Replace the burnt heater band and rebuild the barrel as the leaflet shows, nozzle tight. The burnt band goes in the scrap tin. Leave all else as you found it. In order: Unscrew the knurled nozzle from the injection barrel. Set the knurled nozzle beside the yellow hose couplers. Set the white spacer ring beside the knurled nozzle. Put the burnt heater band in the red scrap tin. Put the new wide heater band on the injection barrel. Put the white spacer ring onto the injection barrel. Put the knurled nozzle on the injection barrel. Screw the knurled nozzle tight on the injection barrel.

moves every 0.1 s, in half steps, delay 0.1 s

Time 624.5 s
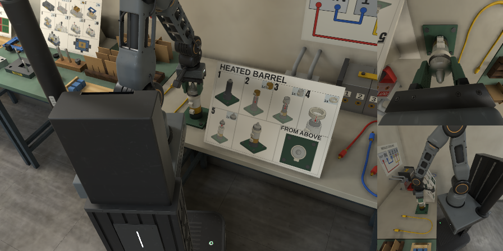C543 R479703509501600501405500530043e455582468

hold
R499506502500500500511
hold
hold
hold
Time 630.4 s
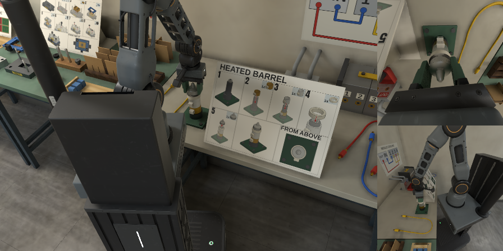C543 R479703509500600501405500531049e455582468

hold
R500500500500492500500
R500500500500452500500
R500500500500406500500
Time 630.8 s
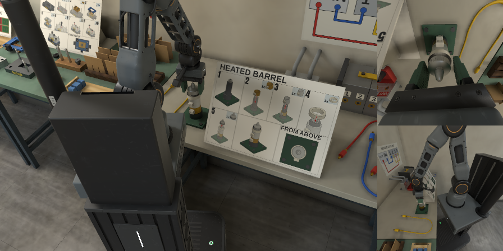C543 R479703509500600501404500529054e455582468

R500500500500384500500
R500500500498380499500
R500500500498380499500
R500500500500378500500
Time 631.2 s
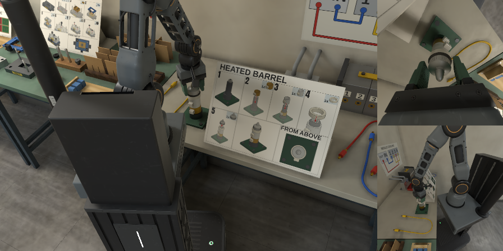C543 R479703509501600501410501455054e455582468

R500500500500380500500
R500498500500380500500
R500498500500378500500
R500500500500380500500
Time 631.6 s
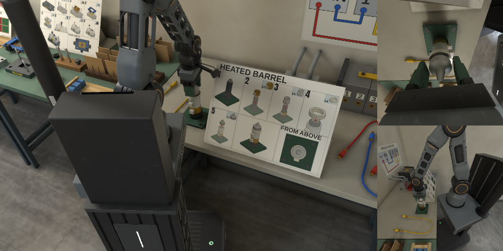C543 R479703509501600501478501403054e455582468

R500502500498380499500
R500500500498382499500
R500500500500380500500
R501500498500380500500
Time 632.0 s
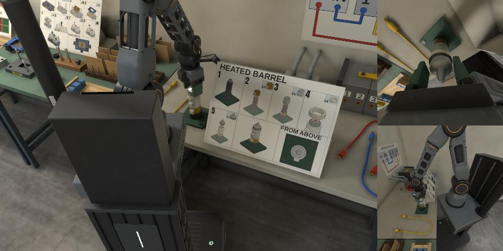C543 R479703509501600501561500421054e455582468

R500500500498380499500
R500500500498380499500
R500500500500380500500
R500500500500378500500
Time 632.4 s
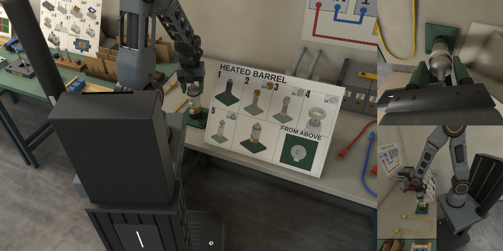C543 R479703509501600501600499496054e455582468

R500500500498380499500
R500500500498388499476
R500500500500428500500
R500500500500472500500
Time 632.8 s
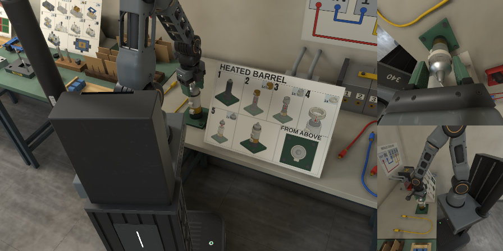C543 R479703509501600501568499573054e455582468

hold
hold
hold
hold
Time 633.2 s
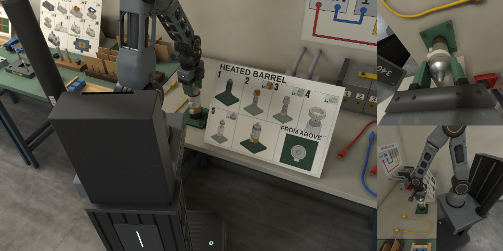C543 R479703509501600501559499581043e455582468

hold
R500500500500548500500
R500500500500598500500
R500500500502620501500
R500500500502620501500
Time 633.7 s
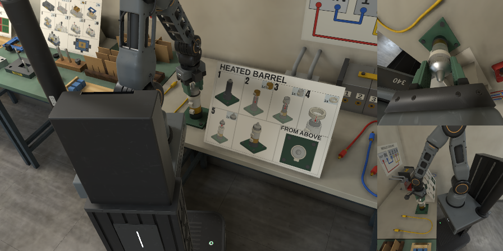C543 R479703509501600501588499547043e455582468

R498500499500620500500
R498500499500620500500
R498500499500620500500
R498500499502620501500
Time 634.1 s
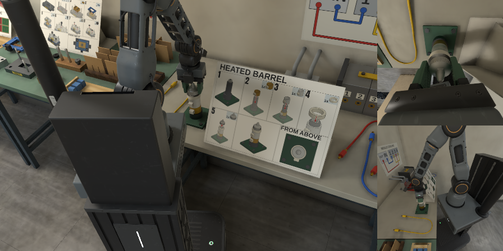C543 R479703509501600501588500452043e455582468

R496500499502620501500
R496500499502620501500
R496500499502620501500
R494500501502620501500
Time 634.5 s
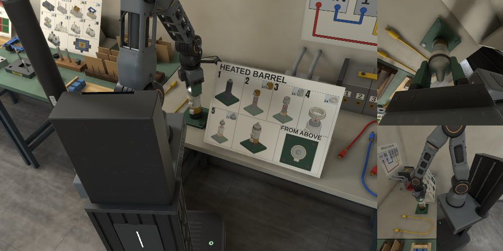C543 R479703509501600500530500405043e455582468

R494500501502622501500
R496500502502622501500
R496500502503620500500
R495500504503620500500
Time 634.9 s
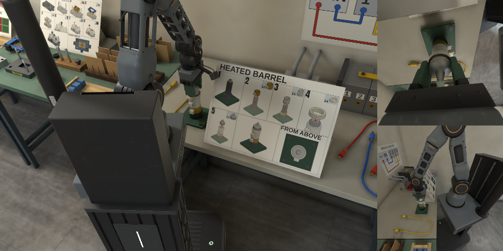C543 R479703509500600500445500416043e455582468

R495500504503620500500
R496498505503620500500
R496498505503620500500
R496498505503612500511
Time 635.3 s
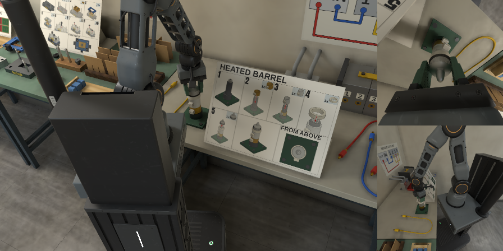C543 R479703509500600500401500488043e455582468

R498498506501572498500
R499498504501528498500
hold
R500500500501492498500
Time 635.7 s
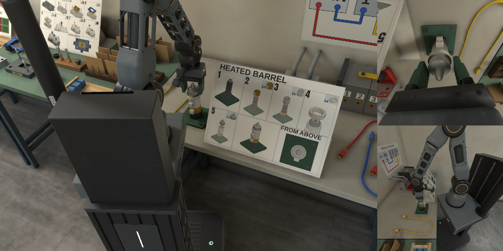C543 R479703509500600500405500531054e455582468

R500500500500450500500
R500500500500406500500
R500500500500384500500
R500500500500380500500
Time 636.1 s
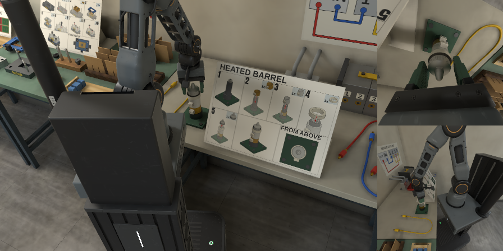C543 R479703509501600501401501487054e455582468

R500500500500378500500
R500500500500380500500
R500500500498380499500
R500500500498380499500
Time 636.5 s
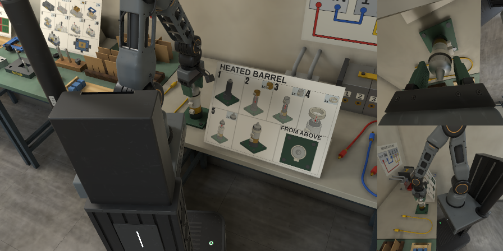C543 R479703509500600501448501415054e455582468

R500500500500380500500
R500500500500380500500
R500500500500380500500
R500500500498382499500
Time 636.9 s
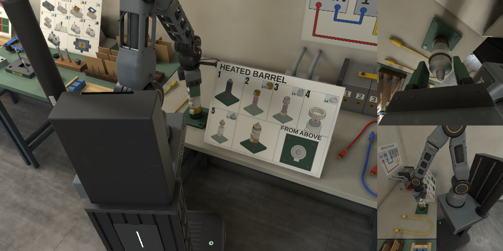C543 R479703509501600501532501405054e455582468

R500500500498380499500
R500500500498378499500
R500500500500380500500
R500500500500380500500
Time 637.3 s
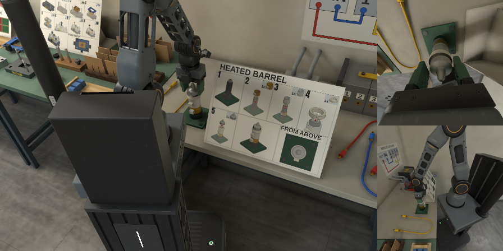C543 R479703509501600501593500464054e455582468

R500500500498380499500
R500500500498380499500
R500500500500380500500
R500500500500388500476
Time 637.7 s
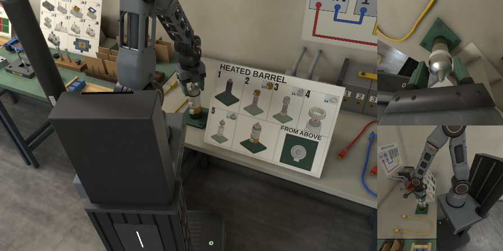C543 R479703509501600501587499549054e455582468

R500500500498428499500
R500500500498474499500
R500500500500496500500
hold
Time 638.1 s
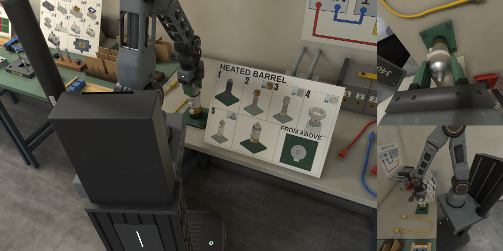C543 R479703509501600501559499581043e455582468

hold
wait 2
R500500500500550500500
R500500500500598500500
R500500500502618501500
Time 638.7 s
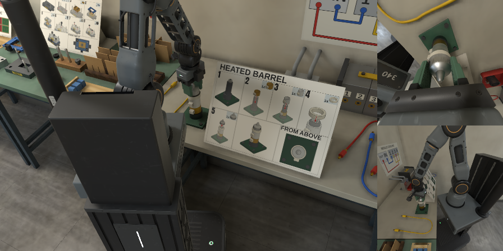C543 R479703509501600501576499565043e455582468

R501500498502620501500
R500500497500620500500
R498500499500620500500
R497500498500622500500
